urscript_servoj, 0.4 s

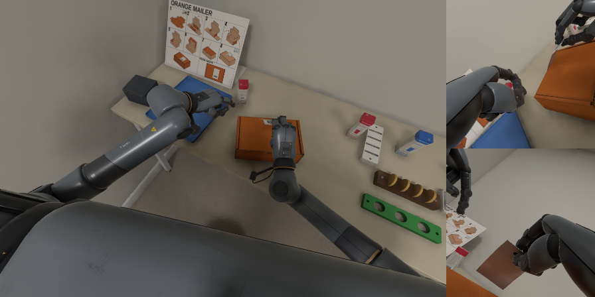R joints 3 39 -50 101 -97 -51 126, 522 -78 175, 91 11 -40, 40 6 92, 0, tips 17 40 122, 24 53 123, 6 52 124, -14 43 57. L joints 4 43 -28 128 28 -52 15, 520 120 173, 23 -16 -96, -79 55 -28, 0, tips 35 -78 94, 30 -110 121, 6 -40 65, -13 -38 59. Torso joints 733. Base. Camera 116 15 671, 49 10 -87, 21 -98 0
servoj([0.0475, 0.6777, -0.8799, 1.7577, -1.6972, -0.8921, 2.1904]) # right
rq_move(255) # right
set_thumb([0.017, 0.040, 0.122]) # right
set_index([0.024, 0.053, 0.123]) # right
set_middle([0.006, 0.052, 0.124]) # right
set_ring([-0.014, 0.043, 0.057]) # right
servoj([0.0716, 0.7494, -0.4920, 2.2335, 0.4958, -0.9123, 0.2571]) # left
rq_move(255) # left
set_thumb([0.035, -0.078, 0.094]) # left
set_index([0.030, -0.110, 0.121]) # left
set_middle([0.006, -0.040, 0.065]) # left
set_ring([-0.013, -0.038, 0.059]) # left
set_torso([0.733])
set_base([0.000, 0.000, 0.0000])

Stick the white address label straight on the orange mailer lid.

servoj([0.0591, 0.6643, -0.9000, 1.7000, -1.7278, -0.9101, 2.2381]) # right
set_thumb([0.018, 0.049, 0.119]) # right
set_index([0.023, 0.047, 0.121]) # right
set_middle([0.006, 0.048, 0.122]) # right
set_ring([-0.013, 0.043, 0.056]) # right
servoj([0.2517, 0.7567, -0.6408, 2.0198, 0.7808, -0.7432, -0.0322]) # left
set_base([0.000, 0.000, -0.0004])
